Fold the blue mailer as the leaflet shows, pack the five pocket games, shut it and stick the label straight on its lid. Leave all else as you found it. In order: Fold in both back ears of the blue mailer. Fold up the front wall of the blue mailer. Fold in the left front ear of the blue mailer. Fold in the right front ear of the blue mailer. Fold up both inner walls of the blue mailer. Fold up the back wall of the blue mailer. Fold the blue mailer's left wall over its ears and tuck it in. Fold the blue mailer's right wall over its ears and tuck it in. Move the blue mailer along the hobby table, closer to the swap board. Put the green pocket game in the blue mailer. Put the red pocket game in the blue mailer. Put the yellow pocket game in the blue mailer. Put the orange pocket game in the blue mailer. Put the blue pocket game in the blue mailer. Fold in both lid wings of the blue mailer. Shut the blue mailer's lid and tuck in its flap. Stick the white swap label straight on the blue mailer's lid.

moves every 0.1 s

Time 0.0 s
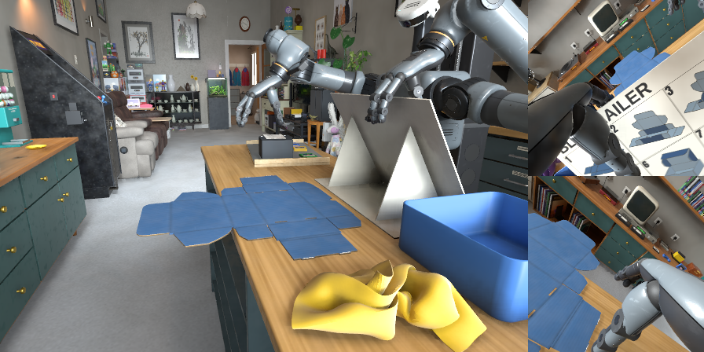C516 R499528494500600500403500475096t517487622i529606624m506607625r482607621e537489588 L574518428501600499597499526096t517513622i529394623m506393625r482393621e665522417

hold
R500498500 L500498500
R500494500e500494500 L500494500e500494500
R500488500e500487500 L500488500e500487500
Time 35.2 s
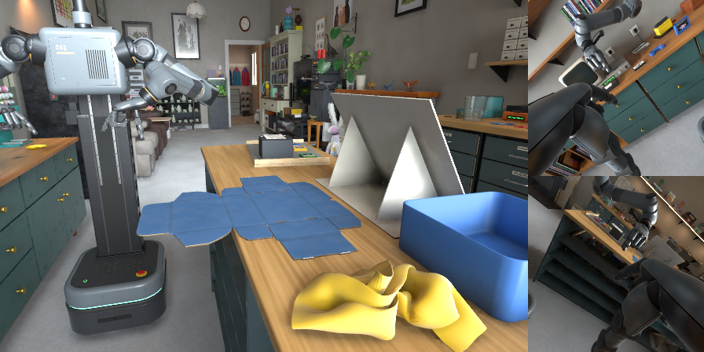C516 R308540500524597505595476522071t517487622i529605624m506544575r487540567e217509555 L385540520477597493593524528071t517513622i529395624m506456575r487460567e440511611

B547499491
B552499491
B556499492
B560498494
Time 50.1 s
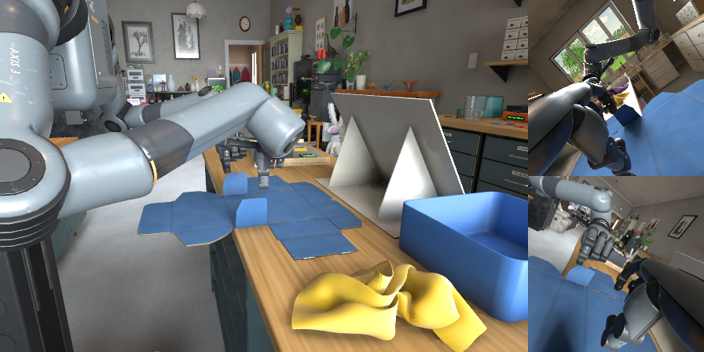C516 R503549426493591542511459591026t518517608i526575609m506544575r487540567e445523320 L480552446515585449475553581025t518482608i527425609m506456575r487460567e386526516

R518494506491515504500 L489499495501500500500
R519495506491515504500 L489499495502500500500
R519496507492515504500 L489500496502501501500
R519496507492515505500 L489501496502501501500
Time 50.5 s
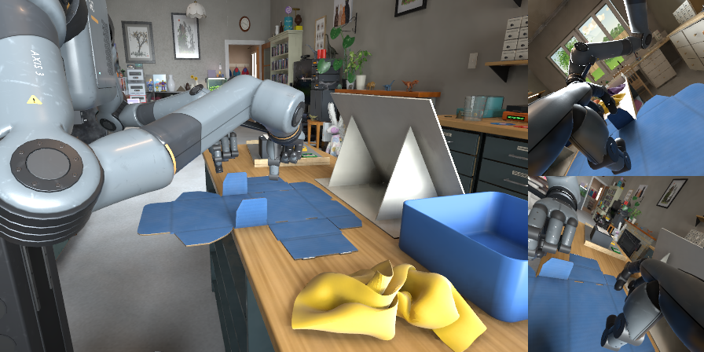C516 R512547428495595531534473590026t518517608i527575609m506544575r487540567e450524324 L475552444514586452475551583025t518482608i527425609m506456575r487460567e382524517

R519497506491515505500 L489503495502500501500
R519498506491515504500 L490504495502500501500
R519499506491515504500 L491505495502500501500
R519500507491515504500 L491506495502500500500
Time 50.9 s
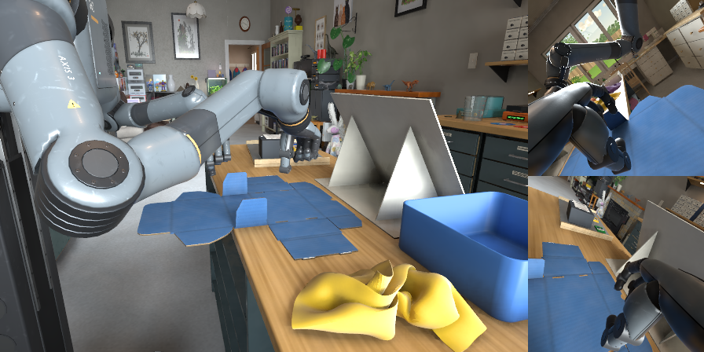C516 R519546430494598520553486584026t518517608i526575609m506544575r487540567e457525331 L471553443513588454474548584025t518482608i527425609m506456575r487460567e379524517

R519501506491514504500 L491508495502500500500
R519502506491514504500 L492509496502500501500
R520503506491515504500 L493509496502500501500
R520503506491515505500 L494510496
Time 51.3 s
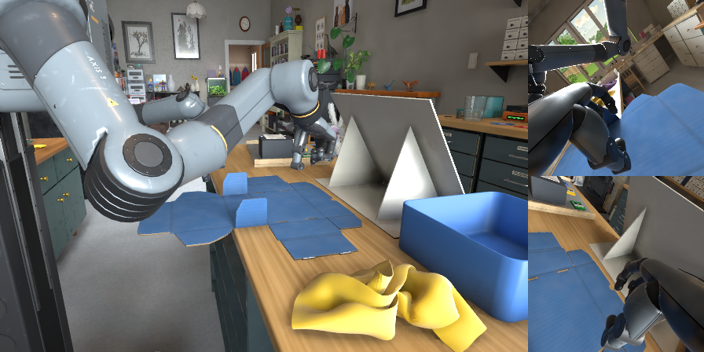C516 R529548433489599507573503568026t518517608i526575609m506544575r487540567e465525341 L467557440513589457474545585025t518482608i527425609m506456575r487460567e377523517

R520504506491514505500 L496511498501500500500
R520504507491514504500 L497511498501500500500
R519504507491515504500 L498511499
R519505506491515504500 L499512500
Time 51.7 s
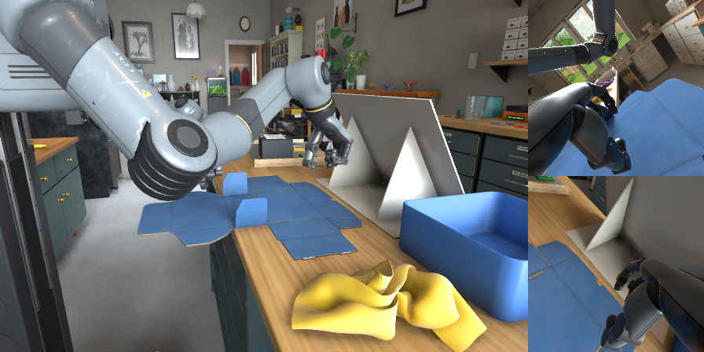C516 R538549435482598497586517549026t518517608i526575609m506544575r487540567e474523352 L466562440513590458474544586025t518482608i527425609m506456575r487460567e376524516

R519510505492513504500 L499512500
R516514505493512503500 L500511500
R509510503495507501500 L500507500
R503504501498502500500
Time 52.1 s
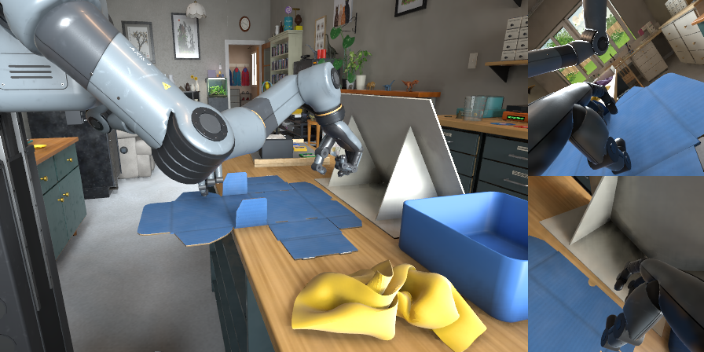C516 R543554437477597491591524535026t518517608i527575609m506544575r487540567e478520361 L466566440513590457474544586025t518482608i527425609m506456575r487460567e375524515

R500500499
hold
hold
Rt500499503i500504505m500500504r500500501
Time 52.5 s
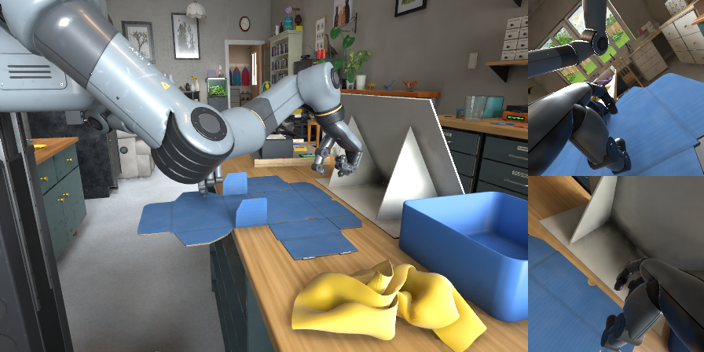C516 R543554436478597491591524535026t518517608i527575609m506544575r487540567e478520361 L466566440513590458474544586025t518482608i527425609m506456575r487460567e375524515

Rt499492511i501513513m500502520r500499513
Rt499480515i502524515m500523541r500509537
Rt500475511i502526508m500555544r497544552
Rt500479503m500554528r495561540
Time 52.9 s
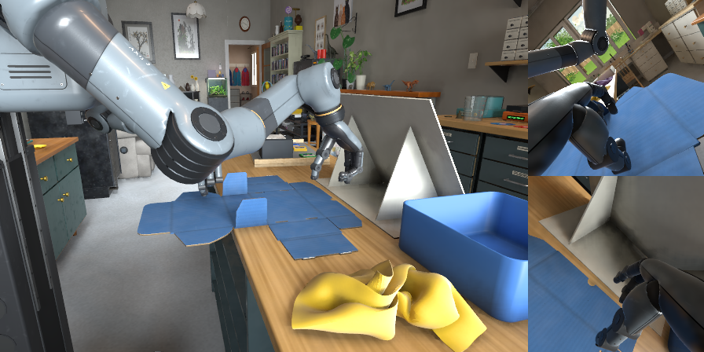C516 R543554436478597491591524535079t517495624i529603624m506578623r486562616e478520361 L466566440513590458474544586025t518482608i527425609m506456575r487460567e375524515

Rm500537508r496551517
Rt500495499m500519500r498527501
Rm500509499r499513498
hold
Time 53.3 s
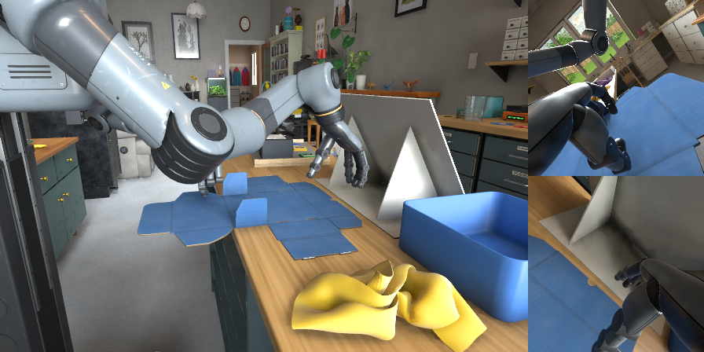C516 R543554436478597491591524535096t517487622i529606623m506606625r482604622e478520361 L466566440513590458474544586025t518482608i527425609m506456575r487460567e375524515

R501501500t500503501i500497501m500497500r500499499 L500501500
R504505500500500502500t500508502i499492501m500490500r501491499 L500505500
R506508501499500504500t500513501i499489501m500488500r501489500 L500509499
R505510501498500504500t500511501i499488500m500488500r501489500 L500510499
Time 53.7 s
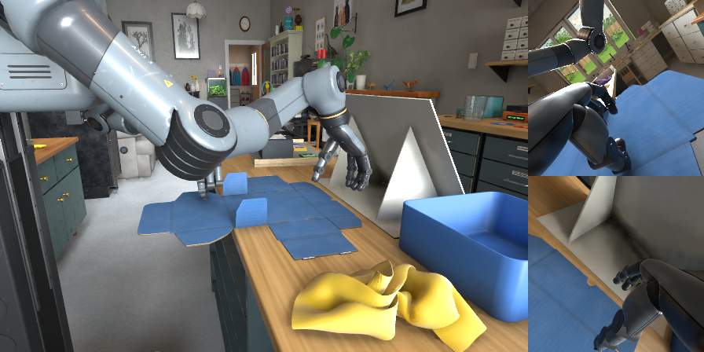C516 R545556436474596490590528535082t517498624i528596625m506596625r483596621e479519363 L466569440513590458474544586025t518482608i527425609m506456575r487460567e376525514

R502510501498500504500i500496500m500501500r500495500 L500508500
R501509500499500504500t500512501i500493501m500496500r500495500 L499507500
R501508500499500504500t500502500i500497500r500498500 L500507500t499500500
R502508501498500504500t500502500i500497500r500497500 L500506500
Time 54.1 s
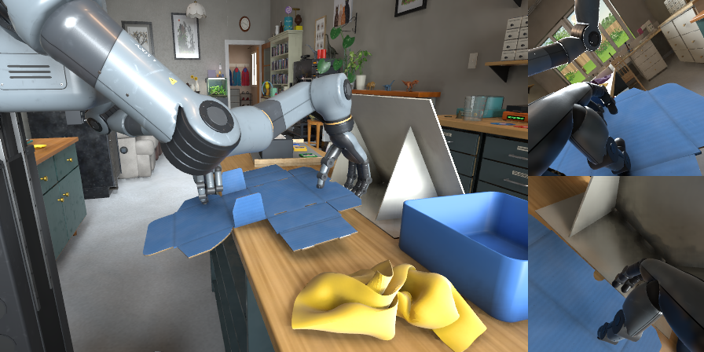C516 R545560437468594488588534534068t517506624i527589625m506591625r484590621e480518366 L466572440513590458474544586025t517482608i527425609m506456575r487460567e376525514

R502507501498500504500t500504500i500498500 L500506500
R501505501499500503500t501519499i499491500m500495500r500499500 L500506500t500501500
R500504500499501502500t500503500i500498500m500498500 L500505500
Rt500499500i500499500r500496500
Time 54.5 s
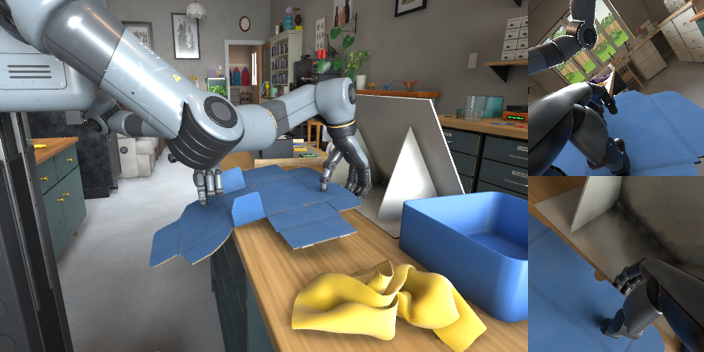C516 R545562437464592486586539532056t517514624i527584625m506588625r484589621e481517368 L466573440513590458474544586025t517482607i527425609m506456575r487460567e376526513

Rt500487499i501505499m500501500r500501500
Rt500489499i500504500r500501500
Rt500491499i500503500 Lt501501500
hold
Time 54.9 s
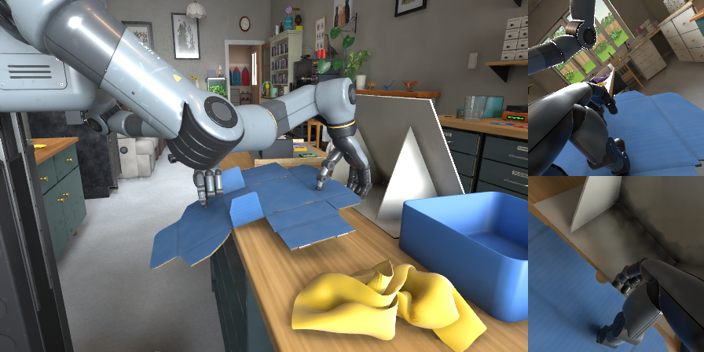C516 R545562437464592486586539532071t517501623i527589625m506588625r484589621e481517368 L466573440513590458474544586025t517482607i527425609m506456575r487460567e376526513

hold
R500500500500500501500
R497502499499499505500t500503500
R493503498497499509500t500504501
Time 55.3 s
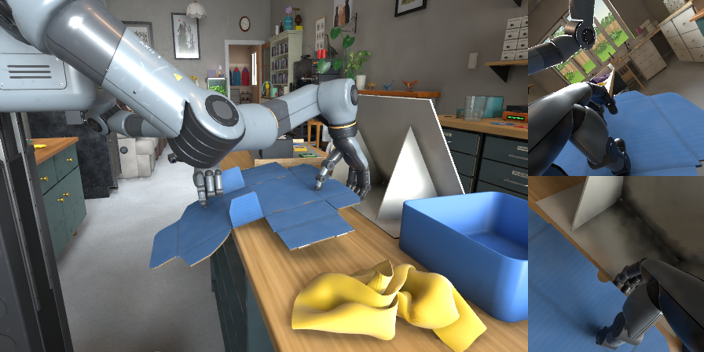C516 R544563436459590485584544533071t517501623i527589625m506589625r484589621e482516369 L466573440513590458474544586026t517482607i527425609m506456575r487460567e376526513

R492502499495500511500
R491501499495500512500t500503501
R491500498496500510500
R492499498497500507500t500501500
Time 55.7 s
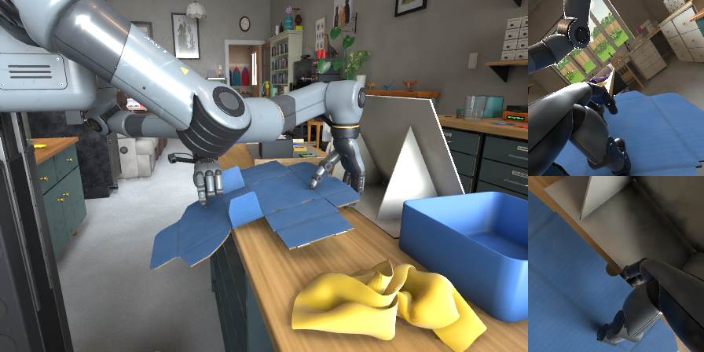C516 R540563435446581479576558529067t517505624i527589625m506589625r484589621e484513374 L466574440513590458474544586026t517482607i527425609m506456575r487460567e376526513

R495498499499500504500 L500499500
L500497500
L500495500
L500494500
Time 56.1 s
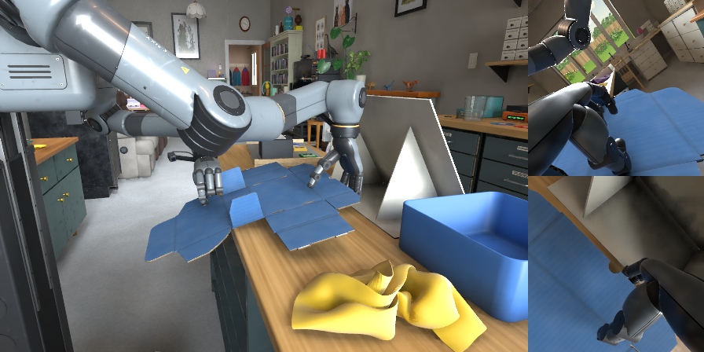C516 R539562435444580479574560529067t517505624i527589625m506589625r484589621e484513375 L466572440513590458474544586026t518483608i527425609m506456575r487460567e376525514

L500493500
L500491500
L500484500
L501477500501500501500t499500500
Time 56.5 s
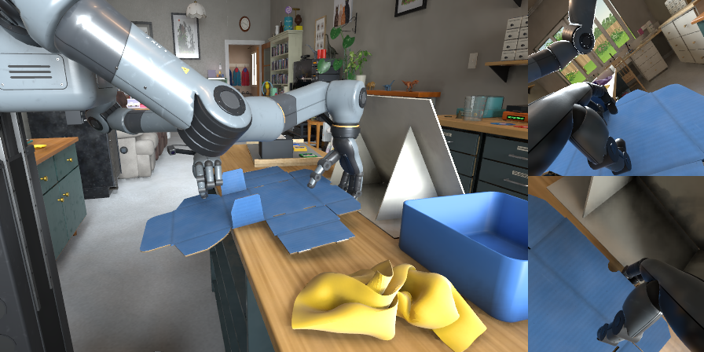C516 R539562435444580479574560529067t517505624i527589625m506589625r484589621e484513375 L466566440513590458474544586026t518483608i527425609m506456575r487460567e375524515

L508469500507500502500
L516465500512501503500
L523471500514502504500
L528480501515502505500
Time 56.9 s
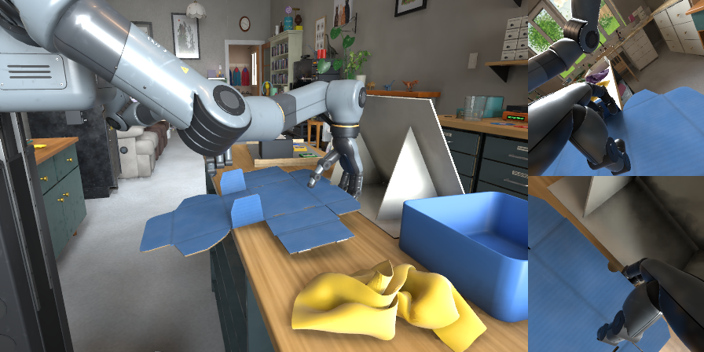C516 R539562435444580479575560529067t517505624i527589625m506589625r484589621e484513375 L473554441507596474474527593026t517483608i527425609m506456575r487460567e387524519

L531487502515503504500
L534491503514503504500
L538497503513503503500e554496493
L541504504512503503500e550495489
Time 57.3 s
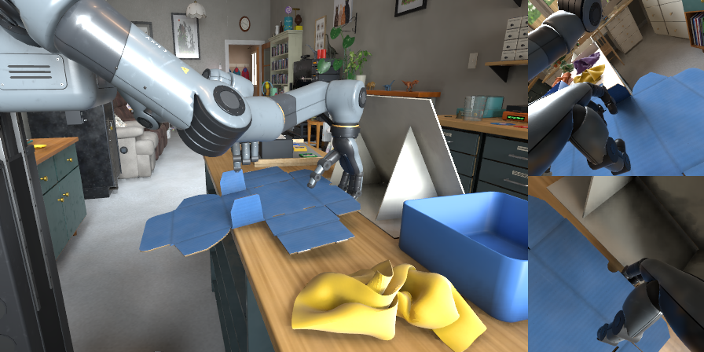C516 R539562435444580479575560529067t517505624i527589625m506589625r484589621e484513374 L489552443501600495477505597026t517483608i527425609m506456575r487460567e412522519

L541512504
L537517504503500500500
R500500500 L522512503
hold
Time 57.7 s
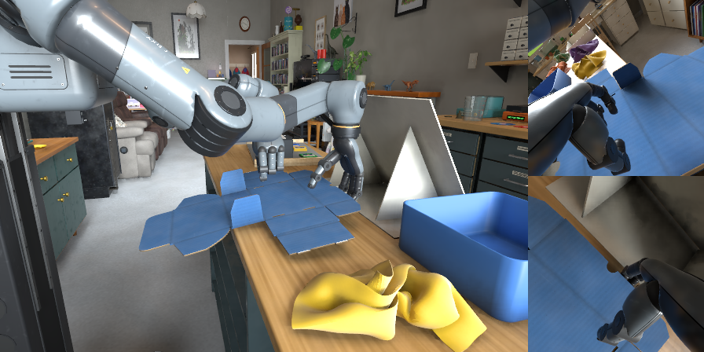C516 R539563435444580479575560529067t517505624i527589625m506589625r484589621e484513374 L502557444499600500478500598026t517483608i527425609m506456575r487460567e425521514

hold
hold
hold
hold
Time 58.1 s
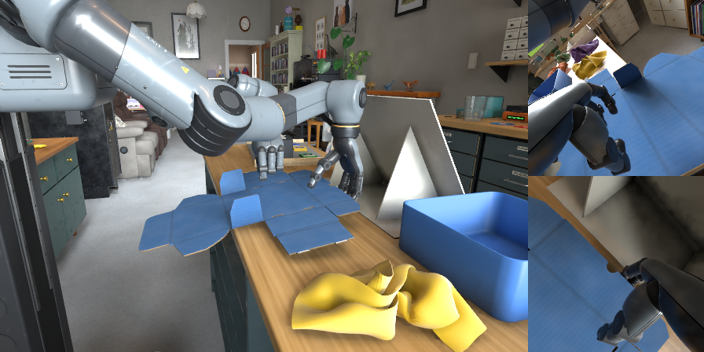C516 R539563435444580479575560529067t517505624i527589625m506589625r484589621e484513375 L501557444500600500478500597026t517483608i527425609m506456575r487460567e424521514

Lt500502504i500496506m500500505r500500501
Lt500510512i501486513m500496522r500502515
Lt500521515i502475514m500474543r500489540
L500500500t500526510i502477508m500449544r497450552
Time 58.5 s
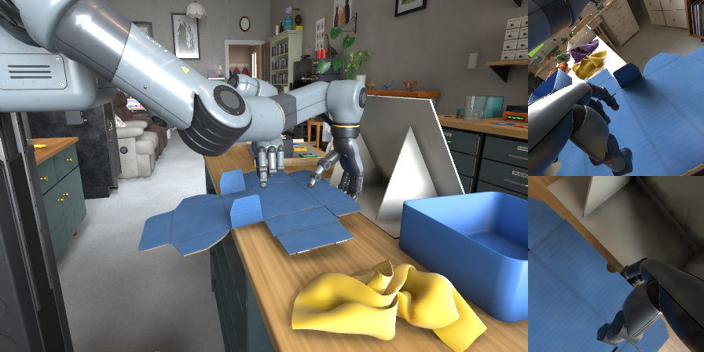C516 R539562435444580479575560529067t517505624i527589625m506589625r484589621e484513375 L501557444500600500478500597057t517498622i528404624m506444609r487458596e424521514

Li501487502m500442526r495434537
Li501494499m500466507r495446514
Lt500504499m500481499r498477499
Lm500493499r499491498
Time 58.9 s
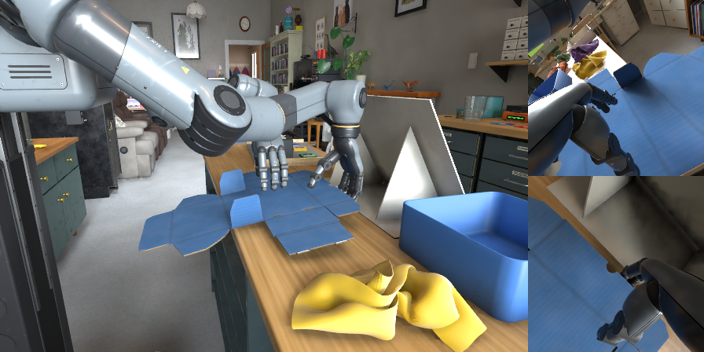C516 R539563435444580479575560529067t517505624i527589625m506589625r484589621e484513375 L501557444500600500478500597096t517512622i529394624m506396625r482397622e424521514

hold
L499501500t500497501i500503501m500504500r500502500
L497503499t500496501i500504501r500505500
L495506499i500504501m500505500r500505500
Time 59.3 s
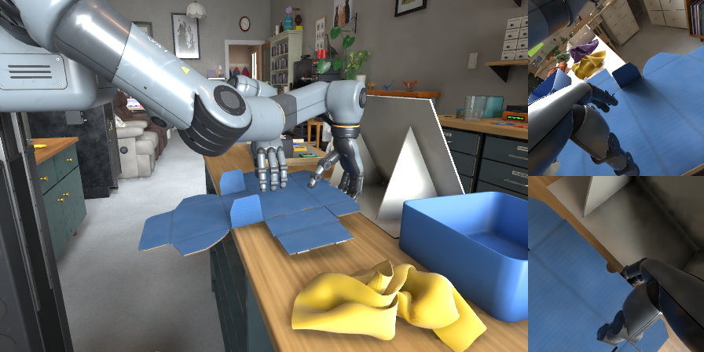C516 R539563435444580479575560529067t517505624i527589625m506589625r484589621e484513375 L501558444500600500478500597096t517510623i529398625m506398625r482398621e424521514

L496507499t500496501i499506500m500505500r500505500
L498508500t500493501i499505500m500505500r500505500
L500508500t500493501i500505500m500505500r500505500
L500508500i500505500m500505500r500505500
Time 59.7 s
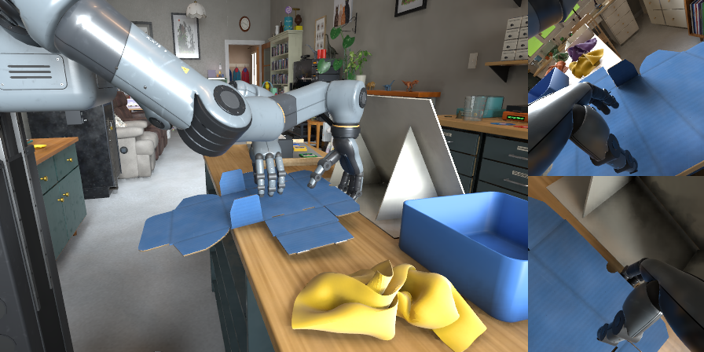C516 R539563435444580479575560529067t517505624i527589625m506589625r484589621e484513375 L500561444500600500478500597082t517502624i528404625m506403625r483404621e423522514

L500508500t500497500i500505500m500505500r500505500
L500508500t500497500i500505500m500505500r500505500
L500507500i500505500m500505500r500505500
L500507500t500497500i500505500m500505500r500505500
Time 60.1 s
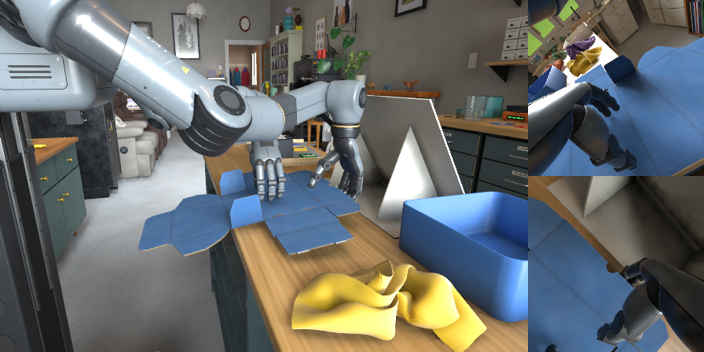C516 R539563435444580479575560529067t517505624i527589625m506589625r484589621e484513375 L500565444500600500478500597073t517499624i527411625m506410625r484410621e422523513

L500508500i500505500m500505500r500505500
L500509500t500498499i500505500m500505500r500505500
L499510500t500498499i500505500m500505500r500505500
L499510500t500497500i500505500m500505500r500505500
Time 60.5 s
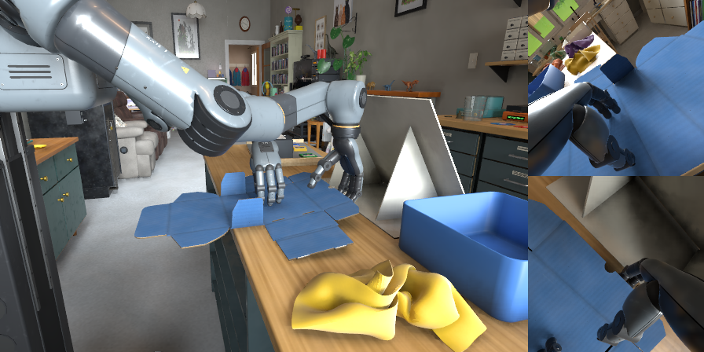C516 R539563435444580479574560529068t517505624i527590625m506589625r484589621e484513375 L500568444500600499478501598065t517496623i527417625m506414624r484416621e422523513

R499499500 L500510501t500495500i500505500m500505500r500505500
R498499499i500498500 L499512502t500494500i500505500m500505501r500505500
R497500499 L499513502i500505500r500505500
R498500500i500496500 L499515502t500494500i500505500r500505500
